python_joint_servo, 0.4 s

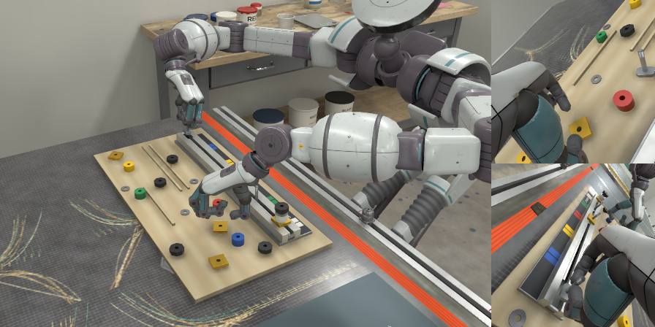R joints 114 67 -66 107 114 -71 -59, 693 -273 71, 21 4 -98, -4 100 3, 0, tips 24 46 133, 27 69 135, 9 56 78. L joints 145 50 -110 106 79 -46 33, 814 153 44, 5 -1 -100, -87 49 -5, 26, tips 24 -26 133, 25 -91 135, 9 -54 93. Torso joints 269. Base. Camera 1296 1041 806, -45 -73 -52, -85 52 1
right.servo_j([1.989, 1.173, -1.159, 1.872, 1.992, -1.237, -1.029])
right.gripper.move(0.000)
right.move_thumb(0.024, 0.046, 0.133)
right.move_index(0.027, 0.069, 0.135)
right.move_middle(0.009, 0.056, 0.078)
left.servo_j([2.533, 0.878, -1.919, 1.845, 1.376, -0.808, 0.571])
left.gripper.move(0.026)
left.move_thumb(0.024, -0.026, 0.133)
left.move_index(0.025, -0.091, 0.135)
left.move_middle(0.009, -0.054, 0.093)
torso.move(0.269)
base.move(0.000, 0.000, 0.000)

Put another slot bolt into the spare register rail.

right.servo_j([1.989, 1.173, -1.160, 1.871, 1.993, -1.238, -1.029])
right.move_thumb(0.025, 0.050, 0.131)
right.move_index(0.028, 0.064, 0.133)
left.servo_j([2.517, 0.884, -1.916, 1.836, 1.387, -0.783, 0.539])
left.gripper.move(0.025)
left.move_middle(0.008, -0.054, 0.092)
